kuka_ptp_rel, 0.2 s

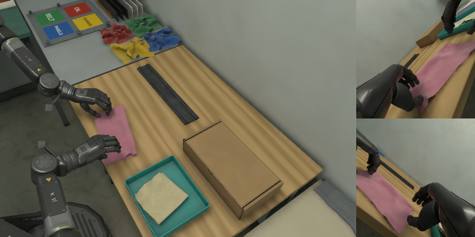R joints 34 40 -85 128 -33 -78 85, 387 -76 62, 55 8 -83, 83 11 55, 36, tips 15 21 124, 21 72 125, 4 73 125, -13 73 122, -27 75 110. L joints 71 53 -115 114 -22 -32 101, 442 129 25, 33 -23 -92, -76 51 -40, 28, tips 15 -25 124, 21 -68 126, 4 -69 125, -13 -69 122, -28 -71 109. Torso joints 367. Base. Camera 298 -649 841, 36 55 -76, 84 -54 0

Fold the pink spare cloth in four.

R: GRIP(36.5)
L: PTP_REL {A1 0.45, A2 0.17, A3 -0.12, A4 0.33, A5 0.52, A6 0.00, A7 -0.31}
L: GRIP(29.8)
